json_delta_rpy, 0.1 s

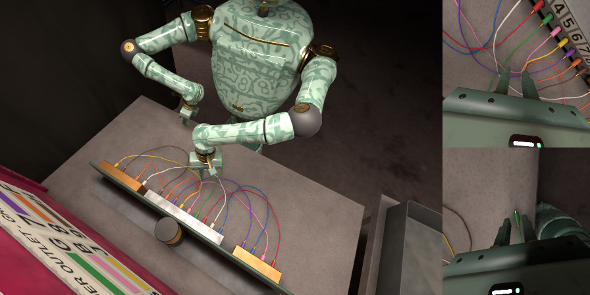R 292 -212 47, 7 -25 -97, -98 -22 -1, 24. L 523 62 118, 20 14 -97, 57 -83 -1, 24. Base. Camera 775 241 842, -47 -23 -85, -50 86 4

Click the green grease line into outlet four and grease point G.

{"right": {"position": {"x": 0.0, "y": -0.2, "z": -7.2}, "rotation": {"roll": 0.0, "pitch": 0.1, "yaw": -0.3}}}
